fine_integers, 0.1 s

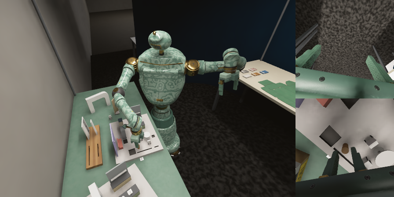R 594 -84 72, 3 0 -100, -100 0 -3, 30. L 313 453 367, 20 16 -97, -60 80 0, 110. Base. Camera 1137 137 908, -76 -19 -62, -21 98 -5
59416,-8368,7208,-22014,22067,-371,3016,31318,45282,36711,-9147,27463,1254,11000,0,0,0

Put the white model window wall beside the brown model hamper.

59363,-8372,9057,-22032,22068,-331,3016,31333,45280,36700,-9146,27465,1255,11000,-6,-6,0
